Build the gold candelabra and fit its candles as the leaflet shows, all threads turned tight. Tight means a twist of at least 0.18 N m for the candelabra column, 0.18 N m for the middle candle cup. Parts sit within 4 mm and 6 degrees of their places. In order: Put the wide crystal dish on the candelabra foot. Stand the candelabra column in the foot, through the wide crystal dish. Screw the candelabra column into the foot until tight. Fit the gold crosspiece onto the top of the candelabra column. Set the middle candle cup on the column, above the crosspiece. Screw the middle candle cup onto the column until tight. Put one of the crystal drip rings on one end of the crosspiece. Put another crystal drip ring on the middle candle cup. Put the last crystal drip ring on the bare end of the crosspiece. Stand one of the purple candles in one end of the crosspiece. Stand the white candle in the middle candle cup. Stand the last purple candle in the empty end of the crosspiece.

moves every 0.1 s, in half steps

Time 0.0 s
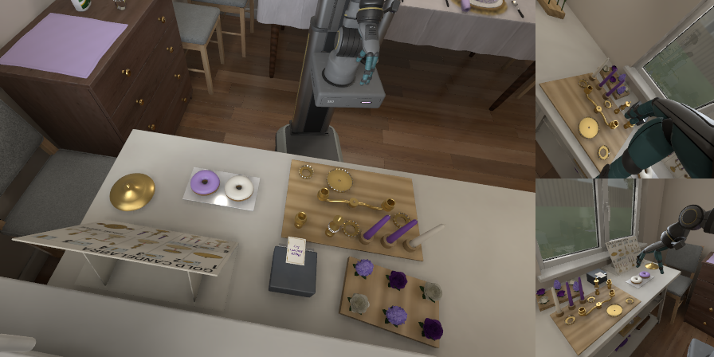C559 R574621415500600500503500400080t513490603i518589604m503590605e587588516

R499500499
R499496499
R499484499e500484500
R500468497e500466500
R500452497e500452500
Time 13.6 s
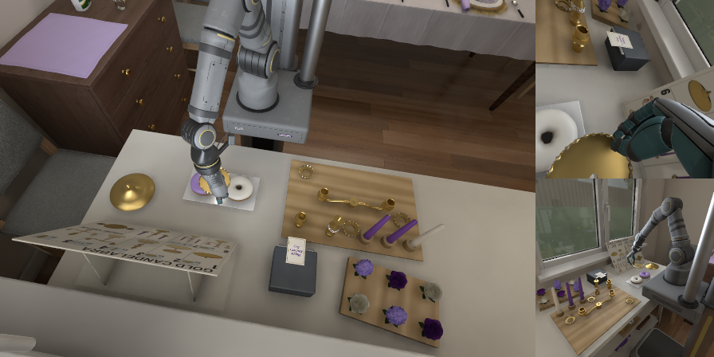C559 R473673342490596528536529411000t513534604i518544605m503545604e488567403

R375496490501520501500
R375498493501520501500
R375498493500520503500
R374500494499520501500
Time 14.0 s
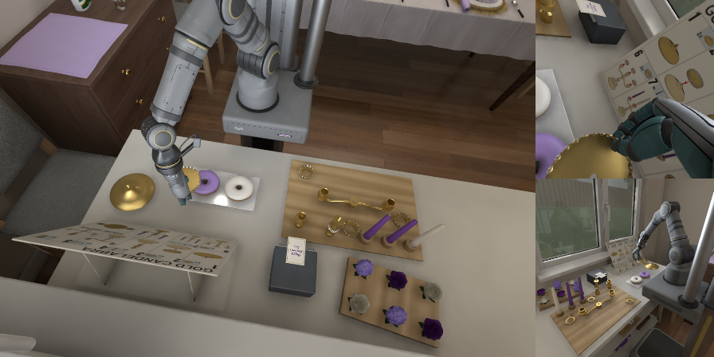C559 R449673340493595529523530408000t513534604i518544605m503545604e480572399

R375500496500518500500
R374504497500518500500
R377506497500520500500
R377510500499520501500
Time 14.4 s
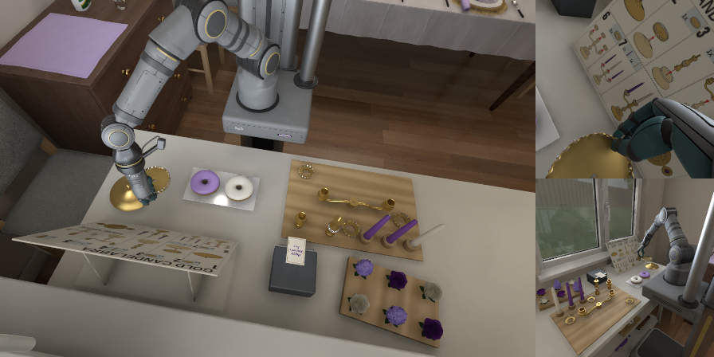C559 R425673340497595530512530405000t513534604i518544605m503545604e469580395

R378514501499518501500
R380520503500518503500
R388530502501518501500
R402538502500516500500
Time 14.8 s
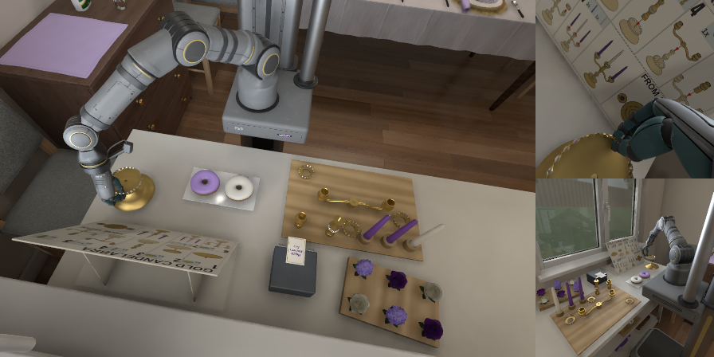C559 R403677340501595530500530405000t513534604i518544605m503545604e458593392

R427544502499512501500
R456544503m501497499
R480536501500504503500
hold
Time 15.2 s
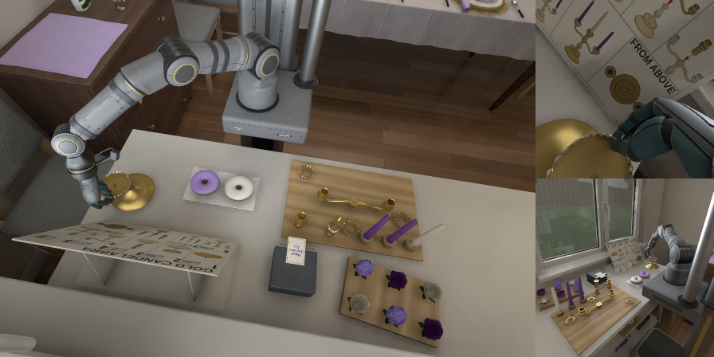C559 R393686341502595530495530405000t513534604i518544605m504545605e452605392

hold
hold
hold
hold
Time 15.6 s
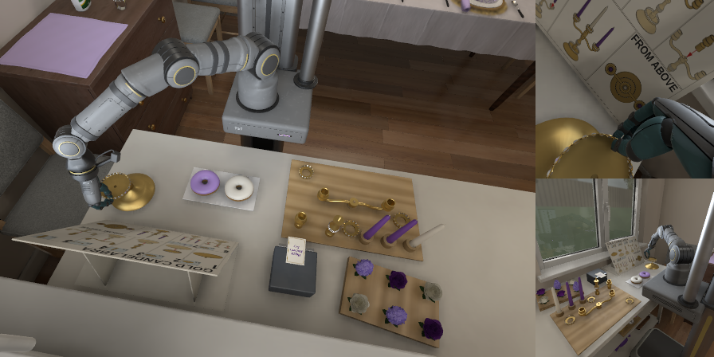C559 R393686341502595530494530405000t513534604i518544605m504545605e452606392

R503500500
hold
hold
R501498499
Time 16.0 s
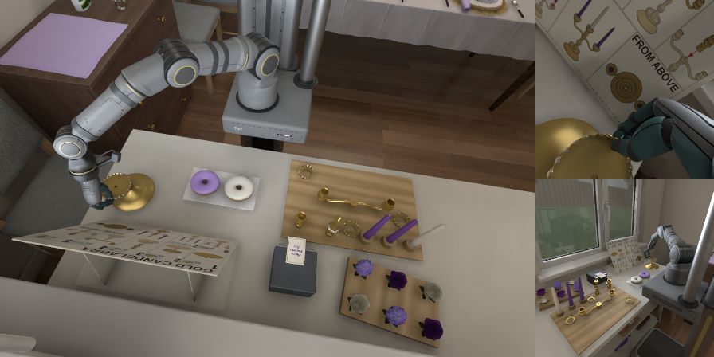C559 R393686341502595530494530405000t513534604i518544605m504545605e452606392

hold
hold
R509500505501500499500
R517500511503500497500
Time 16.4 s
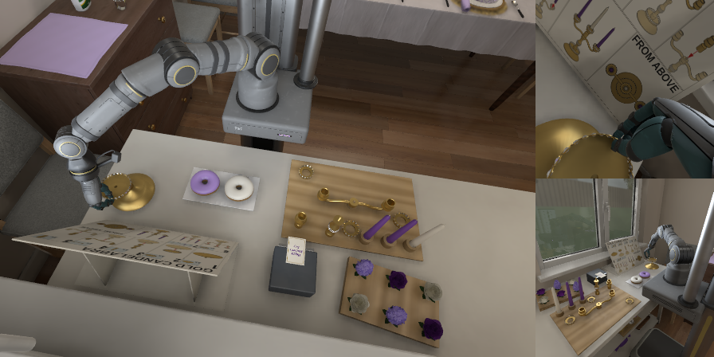C559 R393687341502595530494530405000t513534604i518544605m504545605e452605392

R523500513504500496500
R525500515506500497500
R523500513506500497500
R522500512506500497500
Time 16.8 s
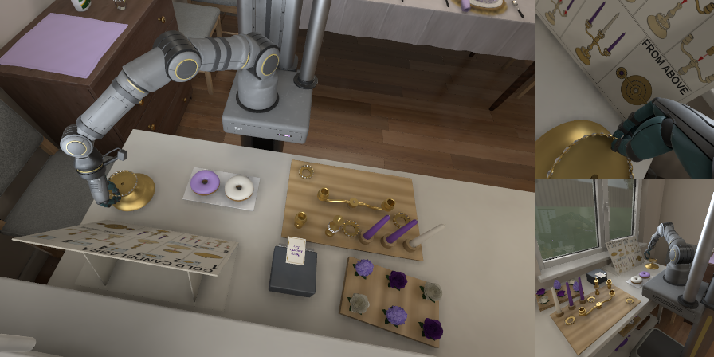C559 R398687343504594532495533406000t513534604i518544605m504545605e454601392

R513500507t503516494
R507500504
hold
hold
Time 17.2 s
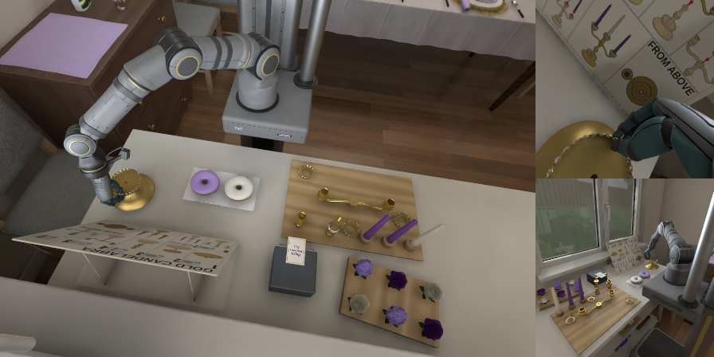C559 R400687345505594534495534406000t513534604i518544605m504545605e454600392

hold
R500498497501500499500
R500498497504500498500
hold
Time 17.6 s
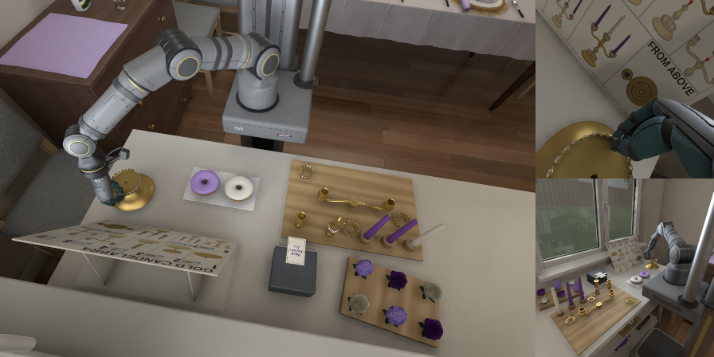C559 R399687344505594535495535406000t513534604i518544605m504545605e454600391

R501498499504500498500
R501500499
R500502500
R500506500
